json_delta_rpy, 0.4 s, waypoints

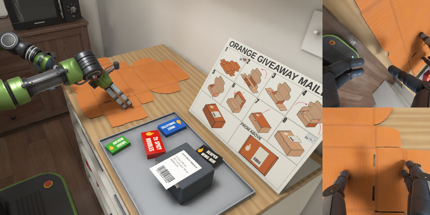R 525 -124 21, 51 -4 -86, 1 -100 6, 126, tips 0 -73 146, 12 74 147, -12 65 150. L 342 30 36, 31 -31 -90, 63 -64 44, 47, tips 0 33 130, 12 -32 130, -12 -32 130. Base. Camera 233 -932 624, 41 67 -62, 86 -51 1

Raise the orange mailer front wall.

{"right": {"position": {"x": -2.4, "y": -1.2, "z": -6.0}, "rotation": {"roll": -1.0, "pitch": 0.6, "yaw": 0.0}, "thumb": {"thumb_x": 0.0, "thumb_y": -2.9, "thumb_z": -1.6}, "index": {"index_x": 0.0, "index_y": -0.1, "index_z": 0.0}, "middle": {"middle_x": 0.0, "middle_y": 17.6, "middle_z": -7.8}}, "left": {"position": {"x": -0.7, "y": 0.2, "z": -0.4}, "grip": 0.38, "thumb": {"thumb_x": 0.0, "thumb_y": 0.8, "thumb_z": 0.0}, "index": {"index_x": 0.0, "index_y": 0.4, "index_z": -0.3}, "middle": {"middle_x": 0.0, "middle_y": -0.2, "middle_z": 0.0}}, "base": {"forward": 0.0, "left": -0.2, "turn_left": 0.0}}
